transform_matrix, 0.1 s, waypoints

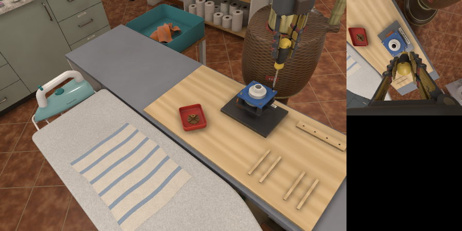R 506 20 291, 2 2 -100, -60 80 0, 31. Camera 1192 33 747, -56 -35 -75, -41 90 -12
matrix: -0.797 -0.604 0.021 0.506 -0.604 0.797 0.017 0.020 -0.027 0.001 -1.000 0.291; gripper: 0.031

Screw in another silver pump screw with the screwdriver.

matrix: -0.154 -0.988 -0.005 0.508 -0.987 0.154 0.035 0.023 -0.034 0.010 -0.999 0.290; gripper: 0.022
